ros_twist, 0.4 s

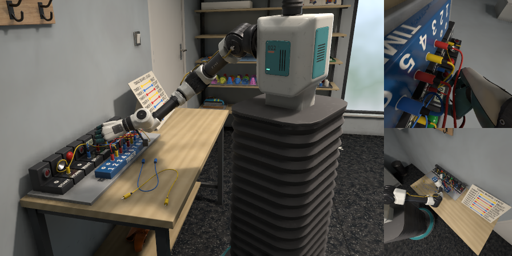R 390 -663 818, 24 -87 -43, 97 23 6, 11, tips 17 29 106, 17 66 108, 6 43 74, -10 40 66, -21 39 60. Base. Camera 976 501 1307, -66 -67 -34, -70 71 -3

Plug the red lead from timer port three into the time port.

twist: {linear: {x: -0.004, y: 0.020, z: 0.039}, angular: {x: -0.01, y: 0.00, z: 0.00}}
gripper: {position: 0.010}
thumb: {thumb_x: 0.000, thumb_y: 0.000, thumb_z: 0.000}
index: {index_x: 0.000, index_y: 0.000, index_z: 0.000}
middle: {middle_x: 0.000, middle_y: 0.000, middle_z: 0.000}
ring: {ring_x: 0.000, ring_y: 0.000, ring_z: 0.000}
little: {little_x: 0.000, little_y: 0.000, little_z: 0.000}
cmd_vel: {linear: {x: 0.000, y: 0.000}, angular: {z: 0.000}}
